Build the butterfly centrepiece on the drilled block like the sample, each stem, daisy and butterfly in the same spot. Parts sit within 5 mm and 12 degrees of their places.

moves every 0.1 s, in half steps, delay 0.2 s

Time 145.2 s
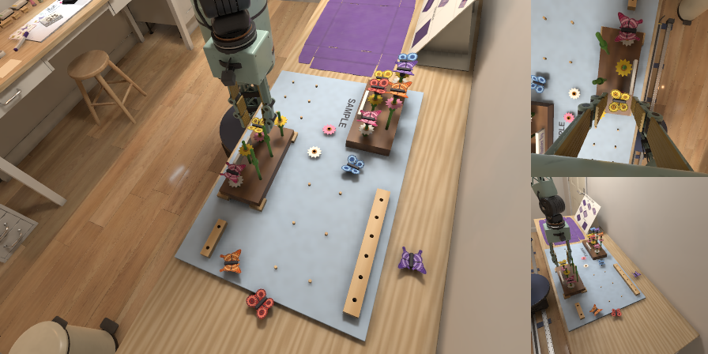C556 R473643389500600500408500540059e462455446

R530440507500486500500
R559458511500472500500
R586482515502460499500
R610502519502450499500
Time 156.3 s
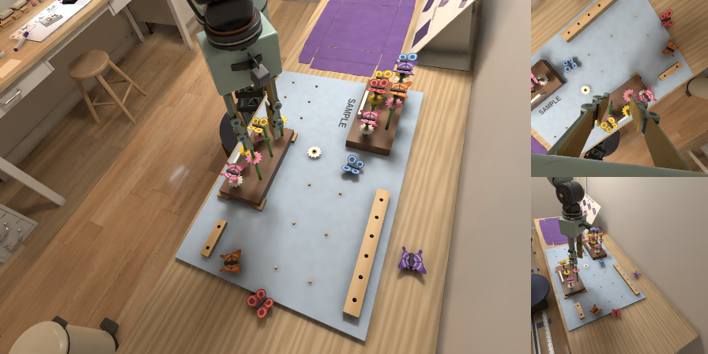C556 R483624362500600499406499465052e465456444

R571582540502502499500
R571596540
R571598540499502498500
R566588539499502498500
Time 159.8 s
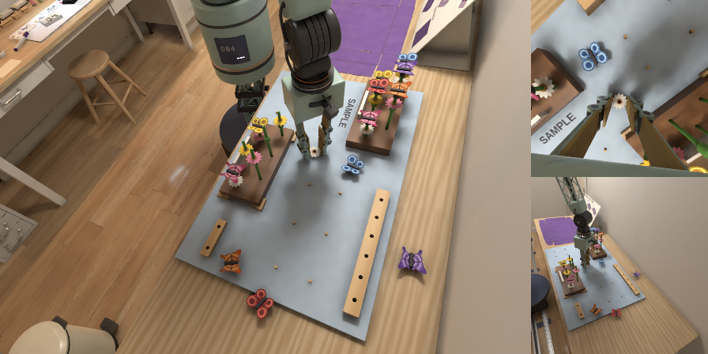C556 R511666378500600500405500468034e490477429

R470412495
R457390495503498501500
R451380491
R448376490
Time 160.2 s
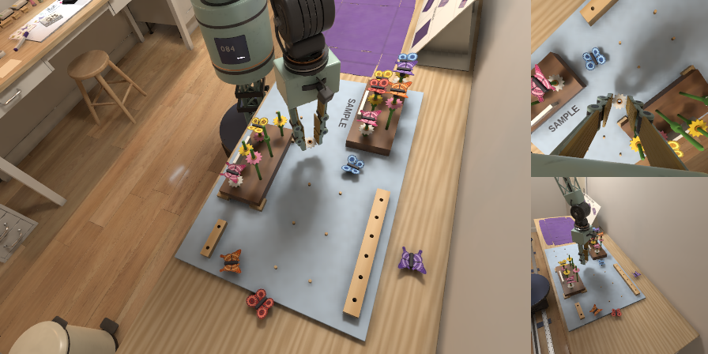C556 R506648378501600499405501467034e482464439

R446376491502498504500
R446390491
R444412490502498504500
R436456487503496501500
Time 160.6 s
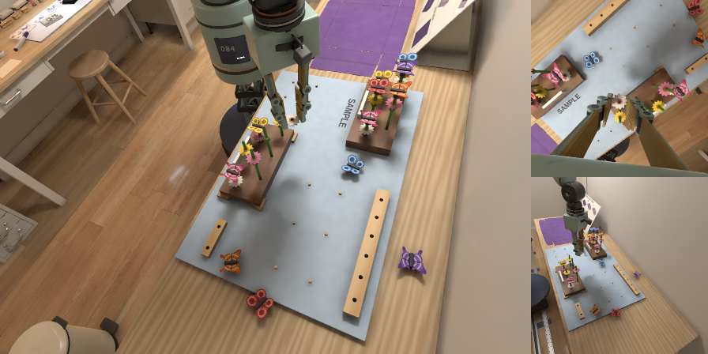C556 R495623376501600499406500466034e471451453

R430494486
R443526488501498502500
R466536495
R486532498
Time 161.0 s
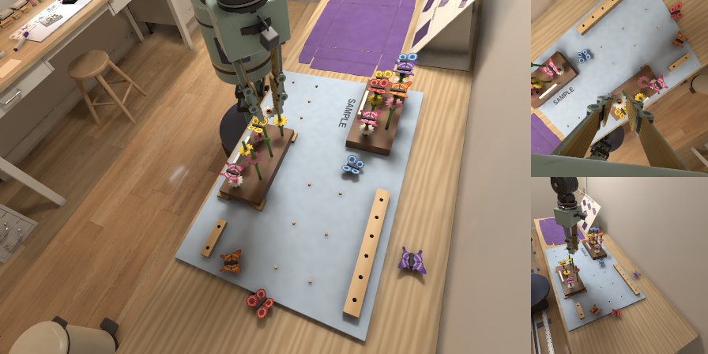C556 R482619373502600500407502464034e463449453

R496522500
R500510500
hold
hold
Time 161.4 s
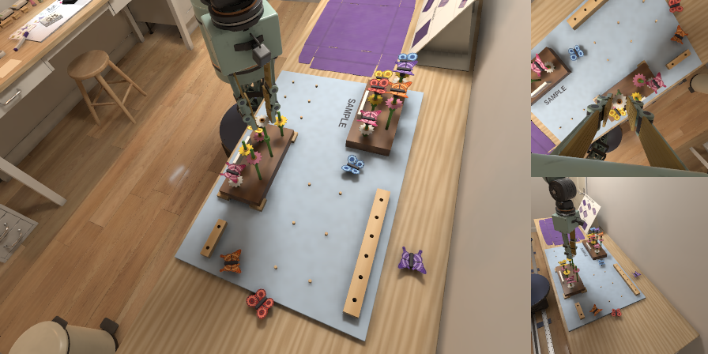C556 R480624373500600500407500464034e463451450

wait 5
R499504498
R497508499
R497510499
R500510500
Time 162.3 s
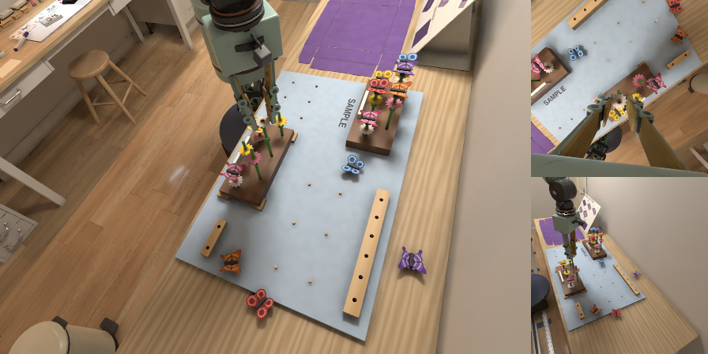C556 R480624373500600500407500464034e463452450

R500508500
R500506500
hold
hold
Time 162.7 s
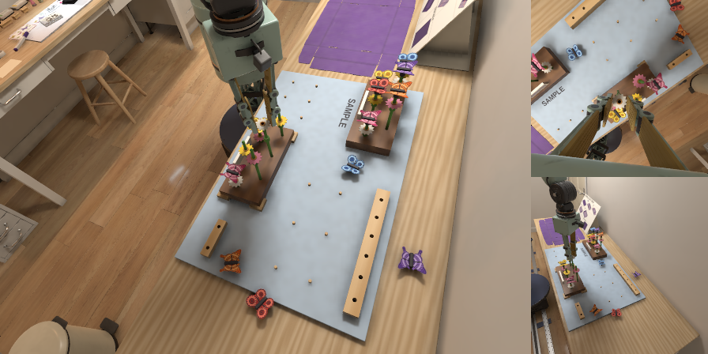C556 R480626373500600500407500464034e464452449

hold
R503504501
R503508501
R504510503
R502510504
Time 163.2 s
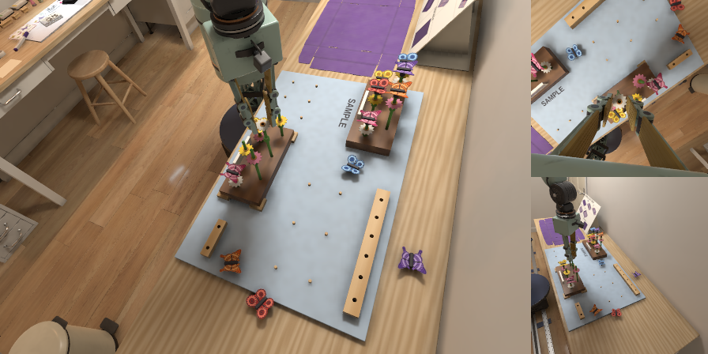C556 R480626373500600500407500464034e464453449

R502510504
R502512504
R502512504
R502512504
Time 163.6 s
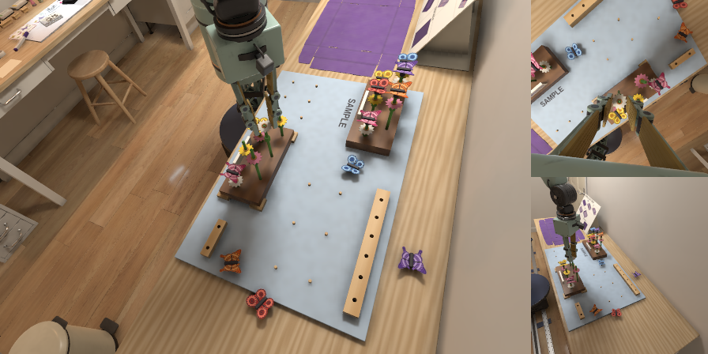C556 R481629374500600500407500464034e465454447

R501510502
R501510502
R500512500
R500514500
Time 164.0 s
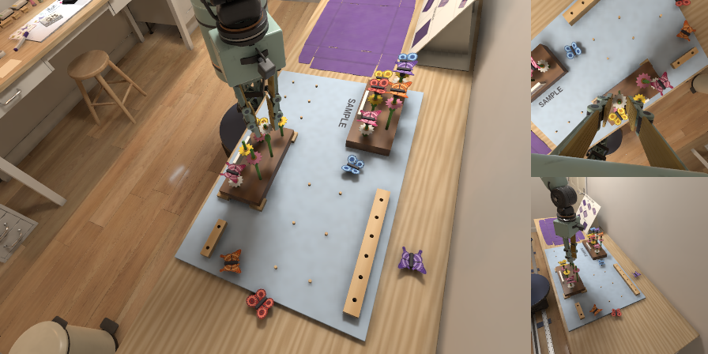C556 R481631374500600500407500464034e465455446

R500512500
R500512500
R500510500
R500512500
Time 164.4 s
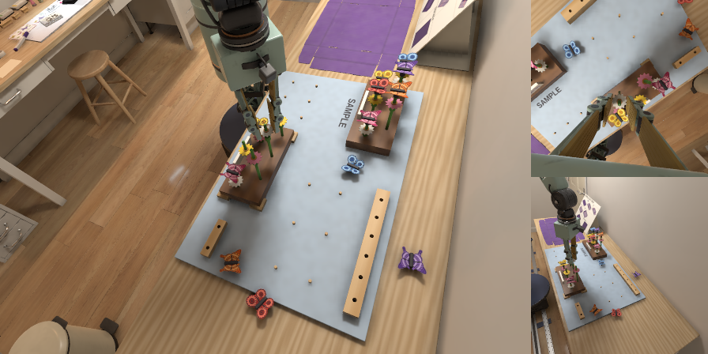C556 R481634374500600500407500464034e465456444

R500510500
R500510500
hold
R500500500
